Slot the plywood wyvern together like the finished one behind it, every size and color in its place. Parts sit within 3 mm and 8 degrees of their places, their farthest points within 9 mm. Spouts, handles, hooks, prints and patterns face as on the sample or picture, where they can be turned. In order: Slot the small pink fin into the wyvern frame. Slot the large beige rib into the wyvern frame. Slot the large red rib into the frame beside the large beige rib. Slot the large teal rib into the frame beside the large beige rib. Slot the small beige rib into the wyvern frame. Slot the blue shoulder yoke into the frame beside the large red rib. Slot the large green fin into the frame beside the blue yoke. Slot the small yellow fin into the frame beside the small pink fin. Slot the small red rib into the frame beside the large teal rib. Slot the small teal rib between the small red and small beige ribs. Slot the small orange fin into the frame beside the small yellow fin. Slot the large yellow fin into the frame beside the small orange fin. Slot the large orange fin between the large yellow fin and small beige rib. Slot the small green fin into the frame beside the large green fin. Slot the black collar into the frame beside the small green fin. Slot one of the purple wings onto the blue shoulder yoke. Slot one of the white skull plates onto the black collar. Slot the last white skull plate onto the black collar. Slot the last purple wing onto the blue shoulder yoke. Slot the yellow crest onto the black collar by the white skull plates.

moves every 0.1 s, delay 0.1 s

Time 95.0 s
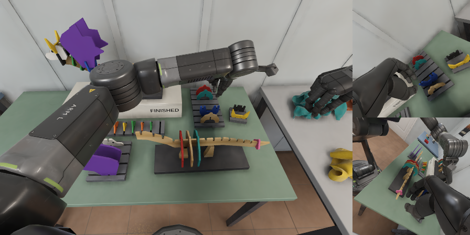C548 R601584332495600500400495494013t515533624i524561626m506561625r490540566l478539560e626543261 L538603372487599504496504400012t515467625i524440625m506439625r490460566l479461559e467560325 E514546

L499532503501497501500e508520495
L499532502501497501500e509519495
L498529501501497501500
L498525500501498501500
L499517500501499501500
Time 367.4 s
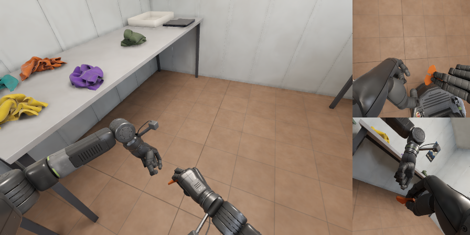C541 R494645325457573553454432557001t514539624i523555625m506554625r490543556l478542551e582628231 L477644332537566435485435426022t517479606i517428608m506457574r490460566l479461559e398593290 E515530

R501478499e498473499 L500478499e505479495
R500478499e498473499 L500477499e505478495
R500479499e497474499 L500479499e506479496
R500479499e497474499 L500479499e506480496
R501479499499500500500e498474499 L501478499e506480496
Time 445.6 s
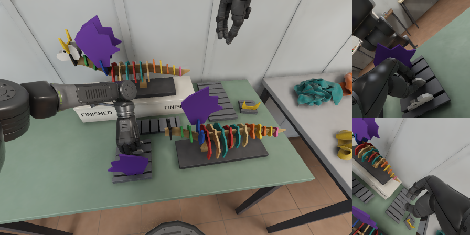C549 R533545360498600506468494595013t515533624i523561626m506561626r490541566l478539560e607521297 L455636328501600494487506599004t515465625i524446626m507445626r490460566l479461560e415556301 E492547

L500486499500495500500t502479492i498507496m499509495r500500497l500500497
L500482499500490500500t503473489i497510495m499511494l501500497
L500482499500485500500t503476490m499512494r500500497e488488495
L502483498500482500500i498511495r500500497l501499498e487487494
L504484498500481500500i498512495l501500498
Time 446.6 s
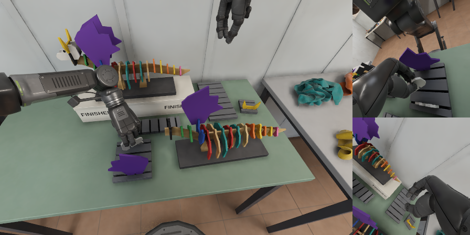C549 R533545360498600506468494595013t515533624i523561626m506561626r490541566l478539560e607521297 L459621327503600495436506577000t515462624i523446625m506446625r491460559l479460553e401548294 E492547

L508486498500480499500e486491490
L508486498500481499500t502477490r500499499l500499499
L508487498500481500500
L509487498501480500500
L509487498501480500500r500499499l500499499
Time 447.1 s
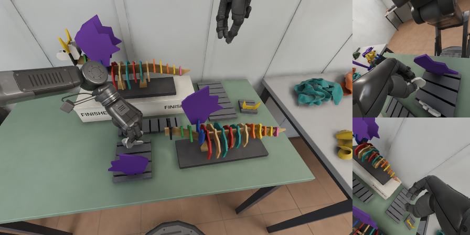C549 R533545360498600506468494595013t515533624i523561626m506561626r490541566l478539560e607521297 L464614327505600497413505549000t515461624i523446625m506446625r490459557l478459552e394544289 E492547

L509487498500481500500e490487491
L509487498500481499500e493485491
L509488497500481499500e490493490
L509488497500481500500e490496490
L509488498500480500500
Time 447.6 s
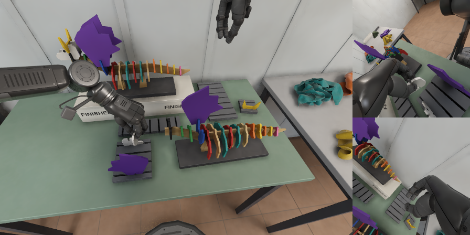C549 R533545360498600506468494595013t515533624i523561626m506561626r490541566l478539560e607521297 L468608327505600499401506516000t515461624i523446625m506446625r490458556l478458551e389539283 E492547

L510488498501480500500
L510487498501481500500
L510487498500481499500
L509487498500480499500e506471494
L509487497500480500500e511464494
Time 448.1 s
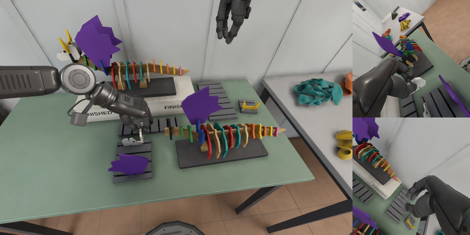C549 R533545360498600506468494595013t515533624i523561626m506561626r490541566l478539560e608521297 L474602326506600501402506480000t515461624i523446625m506446625r490458556l478458551e389528280 E492547

L509487497500481500500e514465495
L510488498500480500500e517466496
L510487498500480500500e524463496
L510488498500480500500e533455494
L510488498500481500500e550445491
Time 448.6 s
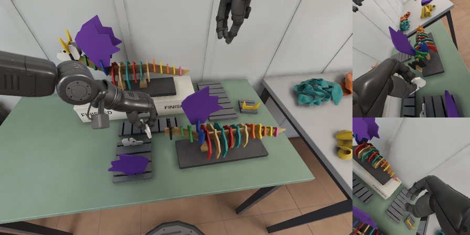C549 R533545360498600506468494595013t515533624i523561626m506561626r490541566l478539560e607521297 L479596326505600504415506447000t515461624i523446625m506446625r490458556l478458551e400508277 E492547

L509489498500484500500e554448488
L506492496499487500500e524478493
L505493497499489500500e493505500
L504491500500487500500e482515504
L505490500500484500500e483518507
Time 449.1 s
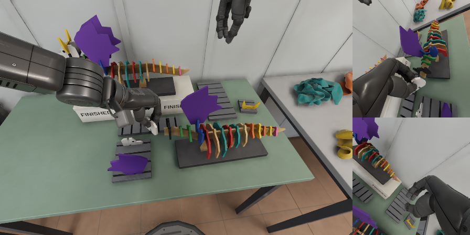C549 R533545360498600506468494595013t515533624i523561626m506561626r490541566l478539560e607521297 L482592325503600504431505428000t515461624i523446625m506446625r490458556l478458551e409498275 E492547

L508488499501481499500e488517509
L510487498501480499500e499510509
L511487498500480500500
L511487497500480500500
L511488497500481500500
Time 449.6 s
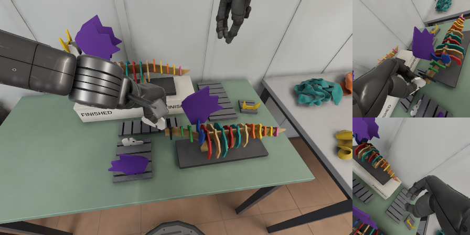C549 R533545360498600506468494595013t515533624i523561626m506561626r490541566l478539560e607521297 L488586325502600506460506409000t515461624i523446625m506446625r490458556l478458551e410501278 E492547

L510489497500481500500
L511489498500480500500
L512490498500480500500
L512495498500481500500e528496508
L510501498500481500500e526503512
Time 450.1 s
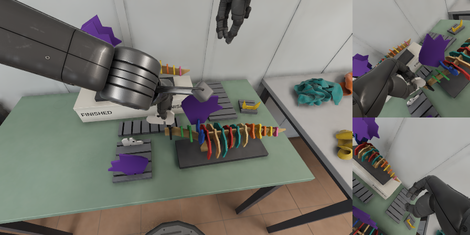C549 R533545360498600506468494595013t515533624i523561626m506561626r490541566l478539560e607521297 L494581325500600506494506400000t515461624i523446625m506446625r490458556l478458551e424496281 E492547

L507507498500482500500
L503511498500486500500
L501510499501491500500
L499505499
hold
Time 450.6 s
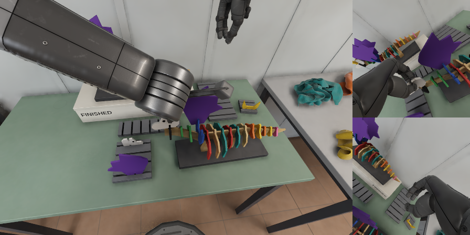C549 R533545360498600506468494595013t515533624i523561626m506561626r490541566l478539560e607521297 L496586324499600506516507401000t515461624i523446625m506446625r490458556l478458551e433497285 E492547

hold
hold
L500501499500502500500
L501504500501503501500t501477490r500499500
L500505500
